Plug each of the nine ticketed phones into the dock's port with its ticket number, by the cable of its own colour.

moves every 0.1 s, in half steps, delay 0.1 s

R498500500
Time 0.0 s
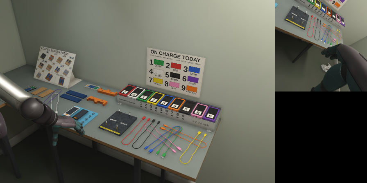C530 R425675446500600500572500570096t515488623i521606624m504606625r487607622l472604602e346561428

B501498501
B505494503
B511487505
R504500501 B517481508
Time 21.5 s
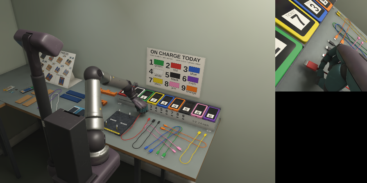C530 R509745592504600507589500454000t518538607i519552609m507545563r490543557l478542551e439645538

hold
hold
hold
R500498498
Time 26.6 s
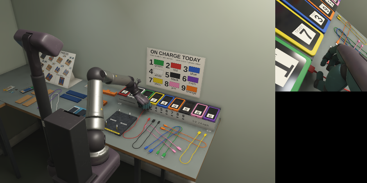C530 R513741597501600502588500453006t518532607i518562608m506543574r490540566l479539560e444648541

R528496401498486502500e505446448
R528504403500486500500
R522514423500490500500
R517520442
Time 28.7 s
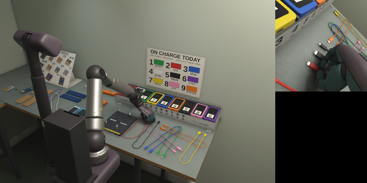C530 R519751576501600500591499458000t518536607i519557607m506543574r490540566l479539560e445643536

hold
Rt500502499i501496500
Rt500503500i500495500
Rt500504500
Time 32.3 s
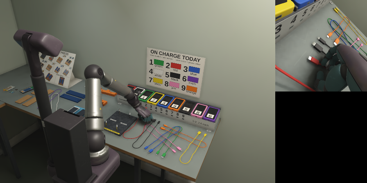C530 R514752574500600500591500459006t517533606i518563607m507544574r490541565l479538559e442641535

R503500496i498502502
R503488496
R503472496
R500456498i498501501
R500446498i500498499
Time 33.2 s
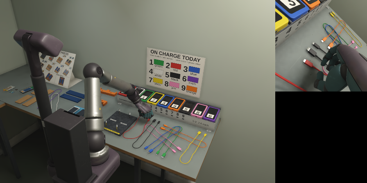C530 R515743574500600500591500459006t517532606i518563608m507544574r490540566l478539560e442637530

hold
R513514496500502500500
R525530496500504500500
R527542497
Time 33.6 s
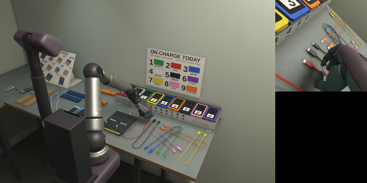C530 R516745574500600500591500458006t517532606i518562608m507544574r490540566l478539560e443638531

R519542497
R507536497
R503526496
R501514496
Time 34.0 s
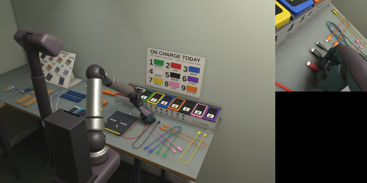C530 R518751574500600500590500457006t517532606i518562608m507544574r490540566l478539560e444641535

hold
hold
Rt500504500i500495500
hold
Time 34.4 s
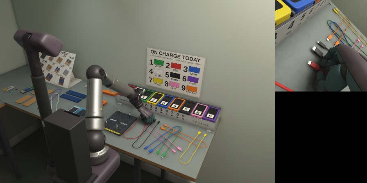C530 R518752574500600500590500457004t517533606i518561608m507544574r490540566l478539560e444642536

Ri501495500
R500500498t500502500i501495500
Ri501495500
Rt500502500i500495500
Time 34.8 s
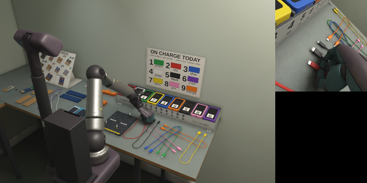C530 R518752574500600500590500457000t517537606i519554608m507544574r490540566l478539560e444642536

Rt500502500i500495499
Rt501503498i501496498
Rt501504497i501495497m500500499r500500499l501500499
Rm500500498r500501498l501500498
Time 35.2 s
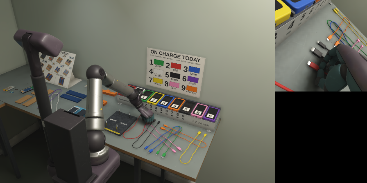C530 R518752574500600500590500457000t518538606i519552608m507544574r490540566l479539560e444642536

hold
Rt500505498i501495497m500500498r500500498l500500498
Rm500500498r500500498
Rt500506497i501494496
hold
R500492498t501507497i502493496m500500499r500501499l500501499
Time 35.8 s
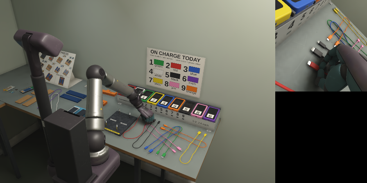C530 R518752574500600500590500457000t517538606i519552608m507544571r490541563l479539557e444642536

R500476498
R496454499t501508496i501492495m500500498r500500499
R492430501t501510495i497492495l500500499
R486410501
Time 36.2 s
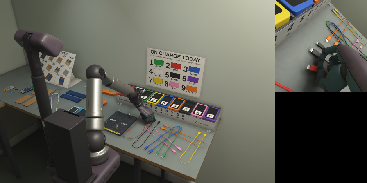C530 R518749574500600500590500457000t517538606i522551608m507544569r490541562l479540556e444641534

R481390505t503511494i502490493r500500499e494452442
R472382507500502500500
R463378512t503512493i501488492m500500499l501500499
R444396518
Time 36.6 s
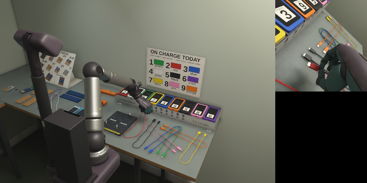C530 R514729575500600500590500457000t516538606i519551608m507544568r490541561l478540555e442631522

R420422528t504513492r499501499
R398454534498502502500t504514492i503487491m500500499
R385478540498504502500
R381492541t504515491i503486490r500500499l500500499
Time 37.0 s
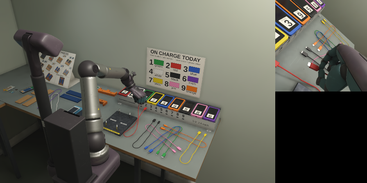C530 R500717580500600500590500456000t516538606i519551608m507544567r490542560l479540554e436629518

R379498541500504502500
R379498541500504502500t504517490i504485489m500500499r500501499
R379498541
R380500543498504502500t504518489i504484488r500501499l500501499
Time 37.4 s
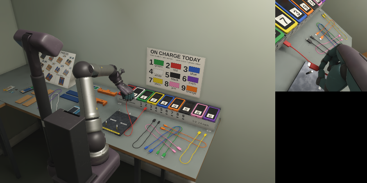C530 R480716588500600499589500454000t516538607i519551608m507544566r490542559l478540553e430632520

R382502548
R401508561498504502500t504519487i504483486m500500499r500500499
R436518582500504502500
R481530596500504502500t505520486i505482485m500500499r500500499
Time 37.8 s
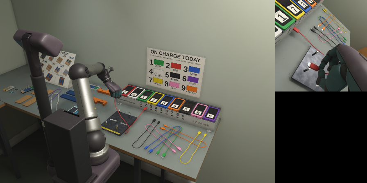C530 R461717597499600498588500452000t516539607i519551608m507544566r490542558l478541553e424639528

R518540601500504502500
R539546588t505521485i505481484m499501499l500500499
R540552568
R530556548t505522484i505480483m500500499r500501499
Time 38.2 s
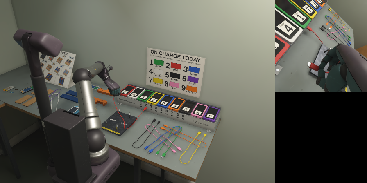C530 R463724614499600497586500450000t516539607i519551608m506545564r490542557l478541552e428654542

R521558530502500500500
R513548519
hold
hold
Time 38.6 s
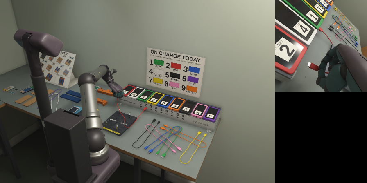C530 R466733620498600497586500450000t516539607i519551608m507545564r490543557l478541552e430660547

hold
hold
hold
R502496500499508506500
R502494502496514511500
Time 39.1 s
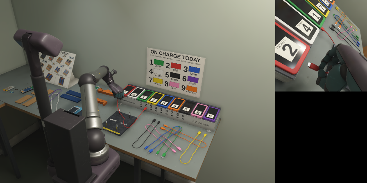C530 R466734620498600498586500450000t516539607i519551608m507545564r490543557l478541552e430660547

R504494503493518515500
R502494502495516515500
R502496500
R502496498499506506500
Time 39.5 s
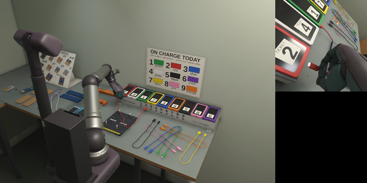C530 R466733621490599495581505442000t516539607i519551608m507545564r490543557l478541552e435665551

R500496498
R500498498
hold
hold
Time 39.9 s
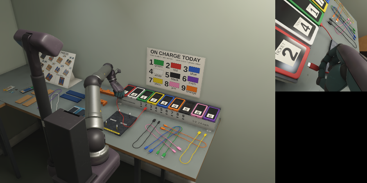C530 R466733621489599495580506440000t516539607i519551608m507545564r490543557l478541552e436665551

R504498503502500502500
R507500507
R508500510502500502500
R508500510502500502500
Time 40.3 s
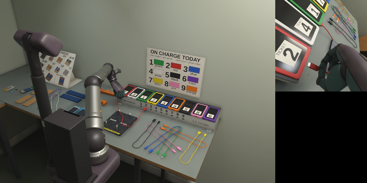C530 R467733622488599495580507440000t516539607i519551608m507545564r490543557l478541552e437667552

R506498509
R509498508
Rt505523483i505479482m500501499r500500499l500501499
hold
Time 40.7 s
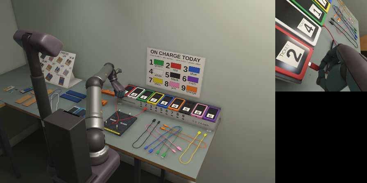C530 R467733623487599495580508440000t515539607i519551609m507545564r490543557l478541552e438669553

hold
hold
R504496499
R501496492
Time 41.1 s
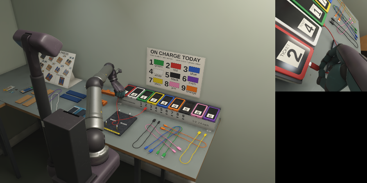C530 R467734623487599495580508440000t515540607i519552609m507546563r490543556l478542551e438669553

R499494486
R495496481
R493496482
hold
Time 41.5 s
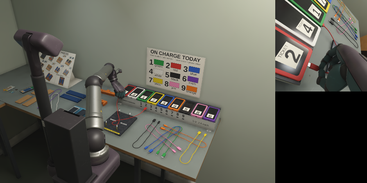C530 R467733621487599496580508440000t515539607i519551609m507546563r490543556l478542551e437665551

hold
hold
hold
R506502501502500502500
R511506506501500504500
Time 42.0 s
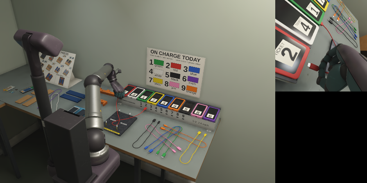C530 R466733621487599496580508440000t515539607i519551609m507546563r490543556l478542551e437664551

R513506508
R510504510502500502500
R506500509
R507498507
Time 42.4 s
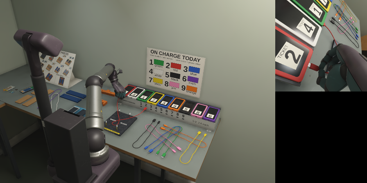C530 R468734623485599497580510440000t515539607i519551609m507546563r490543556l478542551e439667552

R507498505
hold
hold
hold
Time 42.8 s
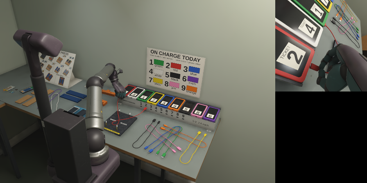C530 R468734623485599497580510440000t515539607i519551609m507546563r490543556l478542551e439668552

R505496505
R506494509
R508492512
R510494512
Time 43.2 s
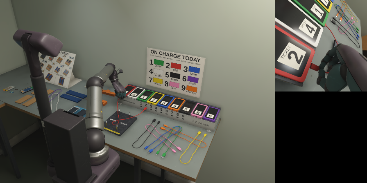C530 R468734624485599497580510440000t515539607i519551609m507546563r490543556l478542551e440669553

R508496510
hold
R506496503
R502498500t506523483i505478481l501500500
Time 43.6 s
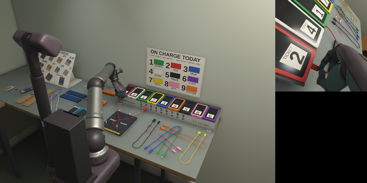C530 R468734624485599497580510440000t515539607i519552609m507546563r490543556l478542551e440670553

hold
R502498500
hold
hold
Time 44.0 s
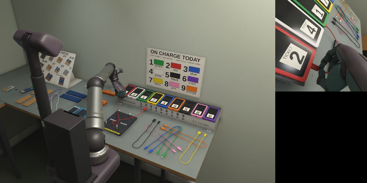C530 R468734624485599497579510440000t515539607i519552609m507546563r490543556l478542551e440669553

Ri505478481
Rt505516489i504485487m500499502r500499502l500499501
Rt503504496i501498495m500499506r500499504l501498505
Rt502494500i499509498m500499507r500497507l500499505
Rt503492501i499510499m500499504r500498507l501498507
Rt503491502i499510501m500500502
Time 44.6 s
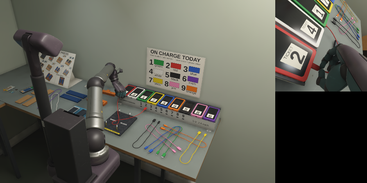C530 R468734625485599497580510440000t516537606i519556606m507544569r490540562l478540555e440669553

Rt503494500i499504501m499500502
Rt502497499i499500500m499500505r500500502l500500501
R501498496i500499500
Rt499502500m500500502
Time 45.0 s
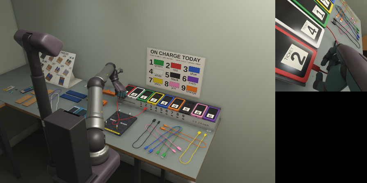C530 R469734625485599497580510440009t518530606i518563608m506544574r490540566l479539560e440669553

Ri500499500
hold
R501496496500498498500t500502500
R501490496501492492500
R499484494505486483500
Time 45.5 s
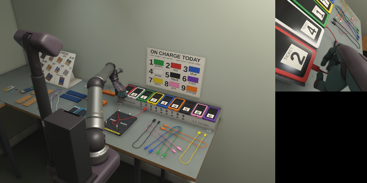C530 R469734625486599497581509441006t517532607i518562608m506544574r490540566l479539560e439668553

R491474482506480477500
R482466464508480477500
R467458435505486485500
R455454413
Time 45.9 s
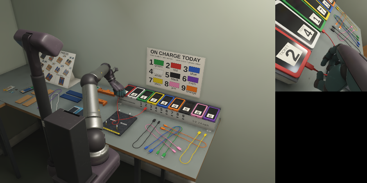C530 R466729620499600500587501451005t518533607i518562608m506544574r490540566l479539560e429657545

R454458408501498496500
R461466422
R476480451
R488490475
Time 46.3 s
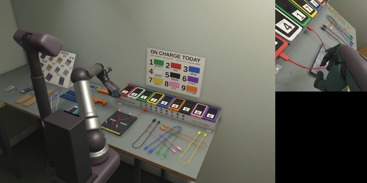C530 R459723607500600501587500452005t518533607i518562608m506544574r490540566l479539560e423645534

hold
hold
hold
hold
B500504500
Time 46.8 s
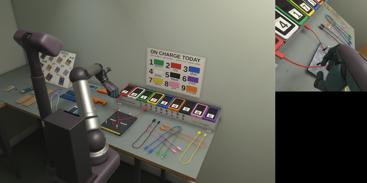C530 R459723606500600500587500451005t518533607i518562608m506544574r490540566l479539560e423644533

B500511500
B500519500
B500527500
B500535500
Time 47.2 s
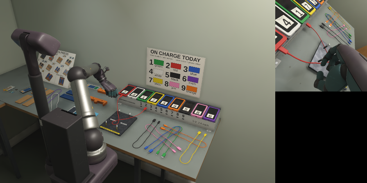C530 R454723609500600500587500451005t518533607i518562608m506544574r490540566l479539560e419644535

B500542499
B500548499
B500553499
B500558500
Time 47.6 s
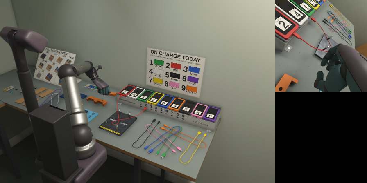C530 R438723618500600500587500451005t518533607i518562608m506544574r490540566l479539560e404644543

B500562500
B500565500
B500568499
B500570499
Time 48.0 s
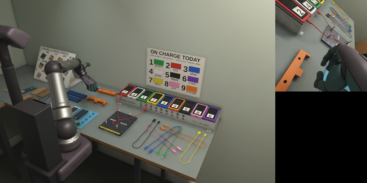C530 R412723632500600500587500451005t518533607i518562608m506544574r490540566l479539560e375644559

B500571499
B501570499
B501569499
B500567500
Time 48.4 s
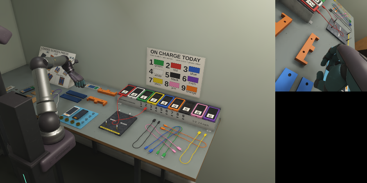C530 R386723647500600500587500451005t518533607i518562608m506544574r490540566l479539560e350644574

B500564500
B500560499
B500555499
B500549500
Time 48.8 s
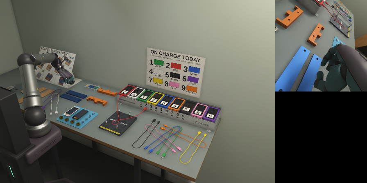C530 R364723660500600500587500451005t518533607i518562608m506544574r490540566l479539560e327644587

B500544500
B500537500
B500530499
B500522500
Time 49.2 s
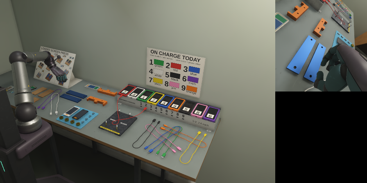C530 R350723667500600500587500451005t518533607i518562608m506544574r490540566l479539560e315644593

B500515500
B500507500
hold
hold
